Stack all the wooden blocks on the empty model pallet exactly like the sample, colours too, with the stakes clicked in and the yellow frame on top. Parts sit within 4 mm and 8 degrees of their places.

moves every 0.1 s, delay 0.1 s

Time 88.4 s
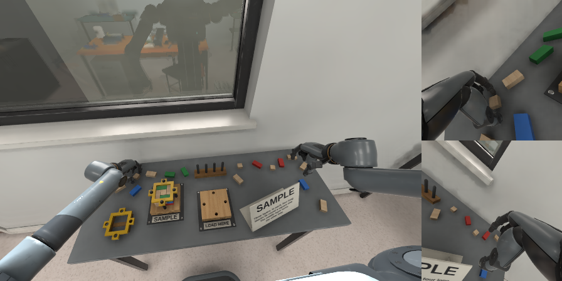C546 R586631344500600500487500599040t517508624i527585625m506544575r487540567e622528254 L406676357500600500487500401027t517484624i526424625m506456575r487460567e395605247

L500500500
hold
hold
L500500500
hold
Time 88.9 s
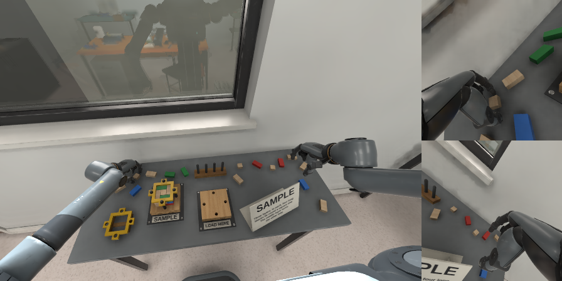C546 R586631344500600500487500599040t517508624i527585625m506544575r487540567e622528254 L406676357500600500487500401027t517484624i526424625m506456575r487460567e396605247

hold
hold
L500502500
L500503500
L500500500
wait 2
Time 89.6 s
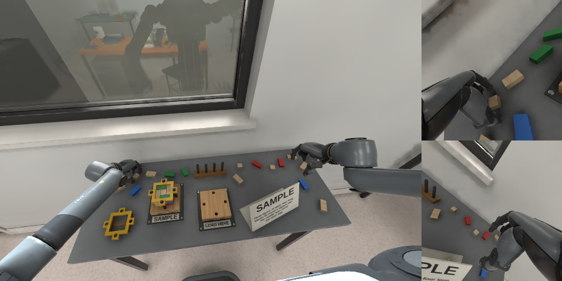C546 R586631344500600500487500599040t517508624i527585625m506544575r487540567e621528255 L406676357500600500487500401027t517483624i526424625m506456575r487460567e395605248

hold
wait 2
L500499501t500498500i500502500
L499497502500500499500t499492500i499508500
Lt500488500i499512500
Lt500489500i499512500
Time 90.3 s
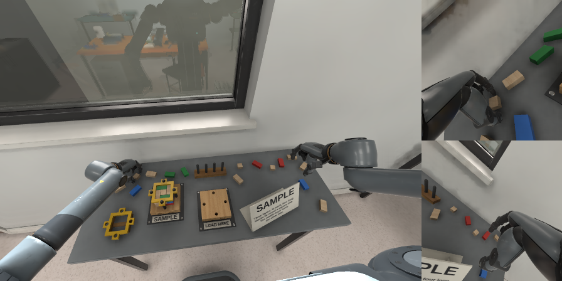C546 R586631344500600500487500599040t517508624i527585625m506544575r487540567e622528254 L406676357500600500487500401023t517481624i526426625m506456575r487460567e395605248

Lt500491500i499506500
Lt500501500i500503500
Lt501498499i500506498m500500499r500500499
L500499500t501493497i499511496m500500497r500500497
L500495500t502487496i499513495
